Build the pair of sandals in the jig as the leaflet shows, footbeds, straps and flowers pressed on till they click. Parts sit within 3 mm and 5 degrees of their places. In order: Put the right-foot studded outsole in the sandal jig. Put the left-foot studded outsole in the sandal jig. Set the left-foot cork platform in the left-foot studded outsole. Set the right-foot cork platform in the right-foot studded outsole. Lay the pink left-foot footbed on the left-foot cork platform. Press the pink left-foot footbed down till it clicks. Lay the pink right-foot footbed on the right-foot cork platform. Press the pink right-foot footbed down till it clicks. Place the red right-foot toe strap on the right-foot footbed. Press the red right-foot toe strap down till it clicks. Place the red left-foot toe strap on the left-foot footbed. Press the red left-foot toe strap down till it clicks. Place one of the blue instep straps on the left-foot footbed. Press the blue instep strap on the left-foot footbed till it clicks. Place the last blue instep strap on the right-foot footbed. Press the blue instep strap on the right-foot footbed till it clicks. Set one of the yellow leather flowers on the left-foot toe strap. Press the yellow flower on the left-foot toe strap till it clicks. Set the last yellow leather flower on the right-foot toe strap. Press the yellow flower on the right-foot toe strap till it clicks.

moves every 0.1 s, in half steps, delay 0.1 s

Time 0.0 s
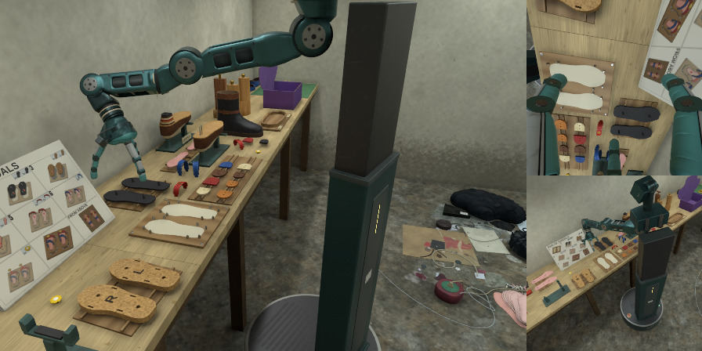C526 R399617490500600500420500560148t500416653i573542653m427542653e450545505

hold
R485484506502506505500t500506500i495497500m505497500
R462460516507514513500t500512500i490494500m510494500
R441434525510522519500t500511500i490494500m510494500
R431418531510530524500t500509500i491495500m509495500
R427408538510536528500t500506500i491495500m509495500
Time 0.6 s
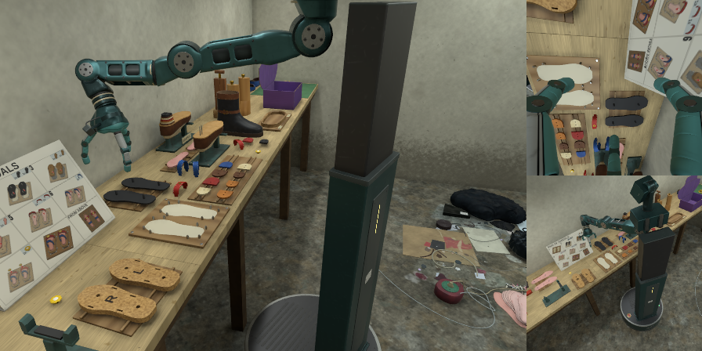C526 R390607494490599506429488569127t500428653i562536653m438536653e449542506

R430406542510540528500t500505500i491495500m509495500
R436406547508546527500t500505500i491495500m509495500
R438402551505550528500t500507500i491495500m509495500
R446410553501554528500t500508500i490494500m510494500
R457418554497558526500t500508500i490494500m510494500
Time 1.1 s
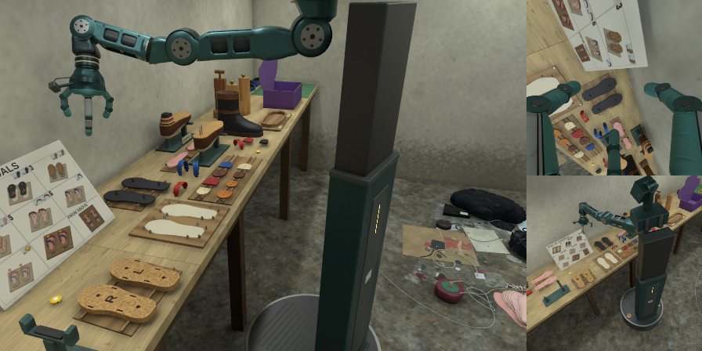C526 R371580507471593522470469590100t500438653i549528653m451528653e448534510

R468440555495560522500t500508500i490494500m510494500
R476460553491560520500t500508500i490494500m510494500
R487486550486560517500t500508500i489494500m511494500
R494512545482560513500t500509500i489494500m511494500
R504540543479560509500t500512500i489493500m511493500
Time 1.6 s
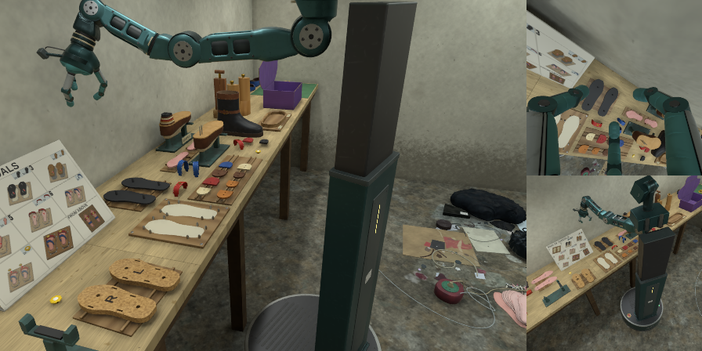C526 R364569522470590531530478593068t500451653i534519653m466519653e448536515

R514566537476560507500t500512500i489493500m511493500
R527592530474558502500t500513499i490494499m510494499
R535610524474554497500t500513499i494497499m506497499
R542616516475548496500t500513500i496498500m504498500
R546616511478542495500t500506500i499499500m501499500
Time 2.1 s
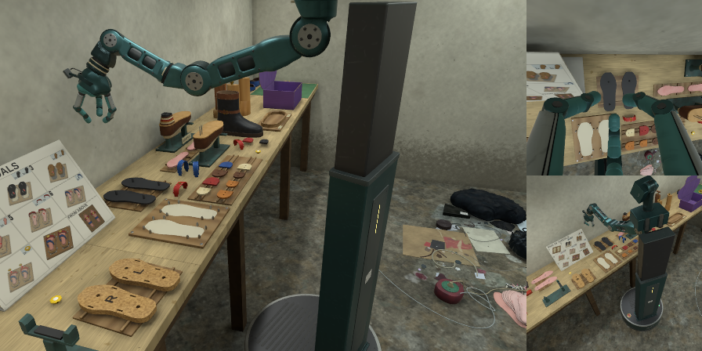C526 R371592530483596522575498566034t500470652i520512652m480511652e454557520

R552614505479536493500t500509496i485492493m514492493
R558612502480534491500t500502500i499500500m501500500
R562610499481532492500t500506498i494496497m506496497
R565606494482528490500t500514494i486492491m515492491
R558594493487524491500t500498501i503502502m497502502
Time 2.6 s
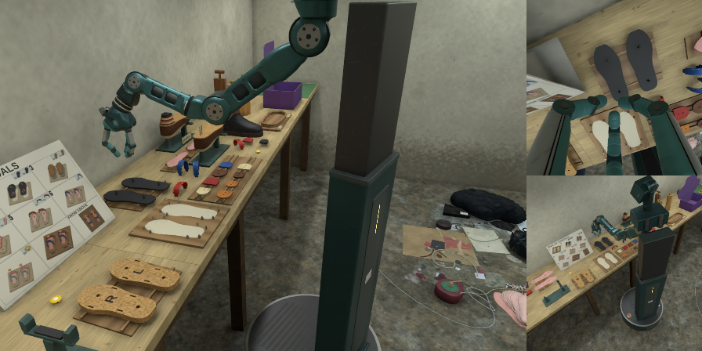C526 R387623531495600506593502537015t500480650i512507650m488507650e467580522

R546578495490518493500t500495504i509505505m491505505
R527564496493510496500
R510554499t500498501
R503536499
R500514500
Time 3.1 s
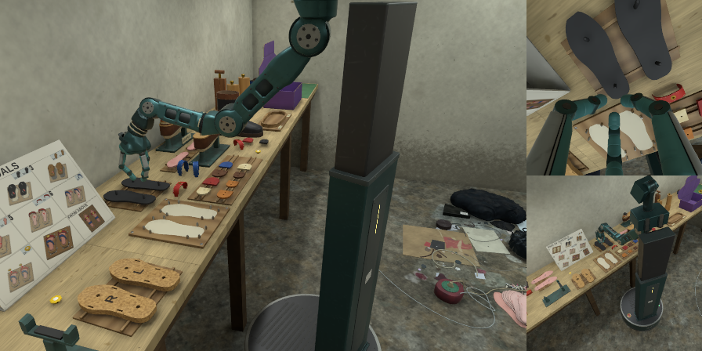C526 R395642530500600499597500526024t500479652i517510653m483510653e477590521

hold
hold
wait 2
R499518502
R500538504
R500556504
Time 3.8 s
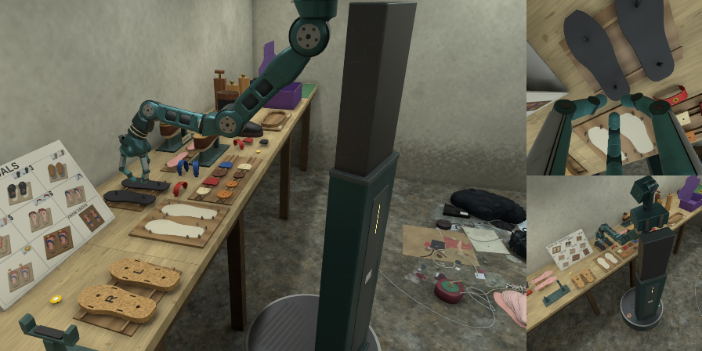C526 R395644530500600500596500526025t500479652i518510653m482510653e477590521

R501564503502502501500
R500552500
R500534500500500500500
R500520500
R500514500
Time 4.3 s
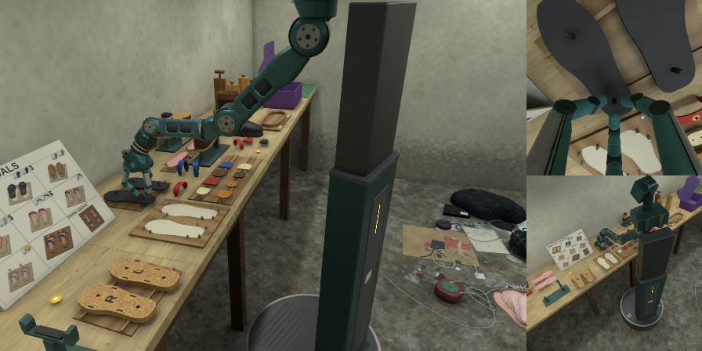C526 R395658530500600500597500526025t500479652i518510653m482510653e476589521

hold
hold
hold
Rt500504501i495497500m505497500
hold
Rt500505500i495497500m505497500
